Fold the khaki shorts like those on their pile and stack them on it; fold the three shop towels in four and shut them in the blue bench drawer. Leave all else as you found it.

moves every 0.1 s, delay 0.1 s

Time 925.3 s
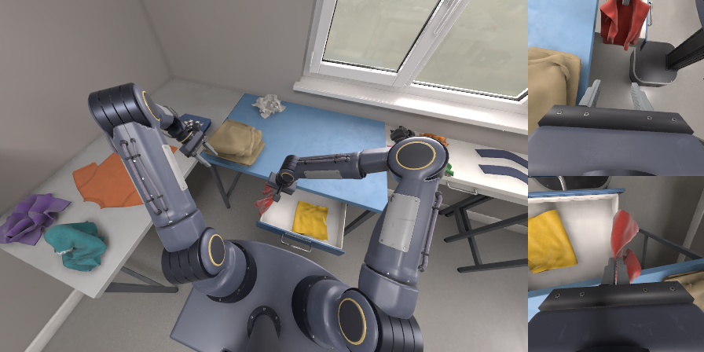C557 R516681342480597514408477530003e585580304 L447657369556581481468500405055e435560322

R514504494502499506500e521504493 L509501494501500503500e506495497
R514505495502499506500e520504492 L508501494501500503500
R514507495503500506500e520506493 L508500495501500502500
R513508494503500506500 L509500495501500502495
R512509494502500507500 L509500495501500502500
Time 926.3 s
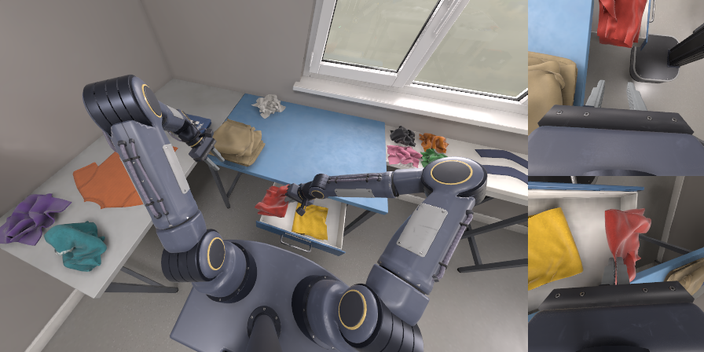C557 R529692337458588521415453526003e606589296 L455659364548586484468500405040e439554318

R511512496502499506500 L509501495501500502500
R511511496502500505500 L509501495501500502495
R510511496502500505500 L508501495501500502500
R510511495502500504500 L508502496501500502500
R510511496502500504500 L509502495500500503500
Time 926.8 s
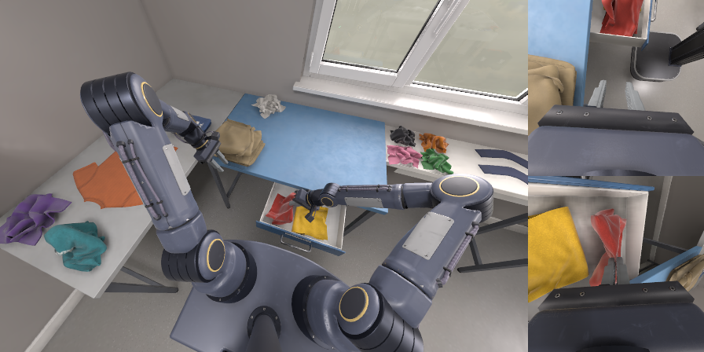C557 R534697335450583523420445523003e614597292 L459660362545588485468500405035e441553316

R509511496502500504500 L508502496500500503495
R509512496502500505500 L508502496501500502500
R509512495501499504500 L508503496501500502500
R511512495501499504500 L508503496501500502500
R511512496502500504500 L508503495501500502497
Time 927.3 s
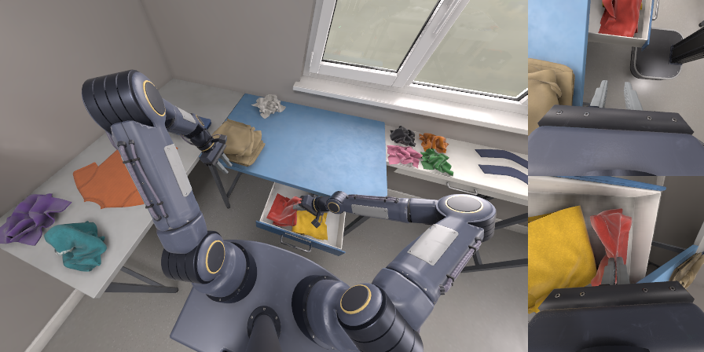C557 R539704334444579525424439521003e623609286 L463662361541590486468500405030e443552315

R512513495502500504500 L507503495501500502500
R511512495501500504500 L507503496501500502500
R512513495501500504500 L507503496501500502500
R511512496501500504500 L506503496501500502497
R511511495501500503500 L506502496501500502500
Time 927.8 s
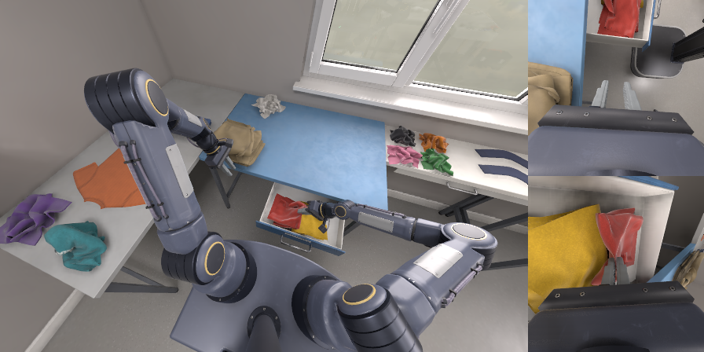C557 R546712331437573527429432519003e632628270 L467664359537592488468500405024e445550315

R511509495501500502500 L505502496
R511508495501500502500 L504502497500500501500
R511508496501500502500 L504502496500500501500
R507505497 L503501497
L501500498500500500497
